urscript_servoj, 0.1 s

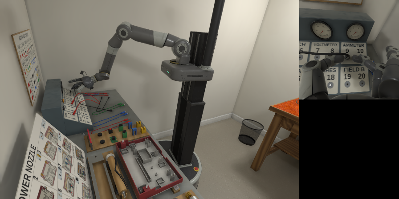R joints 16 72 -13 85 -22 -62 132, 827 -221 116, 91 11 -40, 14 -99 2, 19, tips 0 -25 158, 30 111 167, 0 18 161, -30 109 169. Torso joints 919. Base. Camera 566 1036 609, -26 -87 -43, -96 26 6
servoj([0.2823, 1.2635, -0.2339, 1.4806, -0.3807, -1.0902, 2.3069])
rq_move(223)
set_thumb([0.000, -0.025, 0.158])
set_index([0.030, 0.111, 0.167])
set_middle([0.000, 0.018, 0.161])
set_ring([-0.030, 0.109, 0.169])
set_torso([0.919])
set_base([0.000, 0.000, 0.0000])

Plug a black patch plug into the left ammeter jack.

servoj([0.2173, 1.1987, -0.2943, 1.4918, -0.5431, -0.8952, 2.3907])
rq_move(229)
set_thumb([0.000, -0.020, 0.158])
set_index([0.030, 0.122, 0.159])
set_ring([-0.030, 0.123, 0.159])
set_base([0.000, 0.000, 0.0004])
